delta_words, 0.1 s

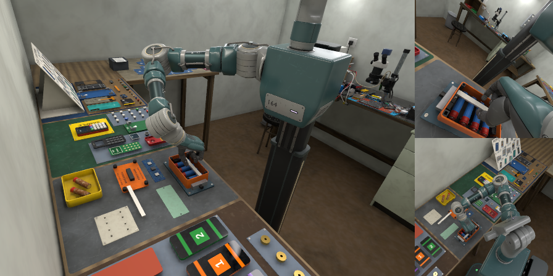R -16 533 705, 4 100 4, 85 -6 52, 10, tips 15 30 124, 15 67 126, 7 43 73, -10 41 62, -22 39 57. Base. Camera 591, 4 52 85, 100 -8 0

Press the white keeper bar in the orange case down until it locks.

R left 7 up 4 near 4 tipnear 4 ccw 1 tipleft 6 close 1t500500500i500497500m500500501r500500502l500499501 B500500500
